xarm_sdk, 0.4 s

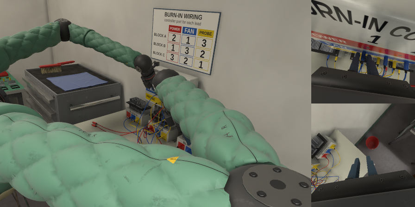R 595 -402 1089, 35 -24 -91, -57 -82 0, 20. L 867 33 1062, 57 1 -82, 2 -100 0, 21. Base. Camera 69 -782 1476, 64 66 -39, 74 -67 6
right.set_servo_cartesian([595.0, -402.4, 1089.3, 180.0, -24.8, -34.6])
right.set_gripper_position(158)
left.set_servo_cartesian([866.7, 32.7, 1061.9, -179.9, -34.5, 1.1])
left.set_gripper_position(160)
base.move(0.0, 0.0, 0.0)

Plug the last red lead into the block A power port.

right.set_servo_cartesian([595.3, -402.6, 1089.0, 180.0, -24.8, -34.6])
left.set_servo_cartesian([840.6, 38.1, 1089.6, -179.7, -34.4, 3.1])
base.move(0.0, -0.1, 0.0)
